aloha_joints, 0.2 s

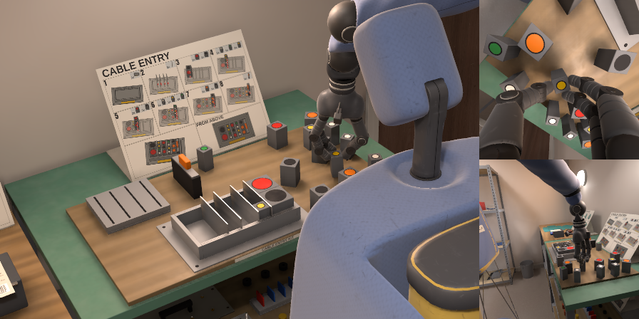R joints 124 44 -125 115 -68 13 109, 715 -273 963, 8 1 -100, 66 75 6, 18, tips 0 -20 176, 15 24 178, -15 16 176. Torso joints 618. Camera -682 598 1972, 78 -34 -53, -44 -90 -7
[2.168, 0.768, -2.187, 2.016, -1.190, 0.230, 1.899, 0.12, 0.000, -0.020, 0.176, 0.015, 0.024, 0.178, -0.015, 0.016, 0.176, 0.618]

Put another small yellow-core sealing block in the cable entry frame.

[2.209, 0.749, -2.182, 2.016, -1.204, 0.275, 1.897, 0.02, 0.000, -0.014, 0.174, 0.015, 0.016, 0.176, -0.015, 0.016, 0.176, 0.618]
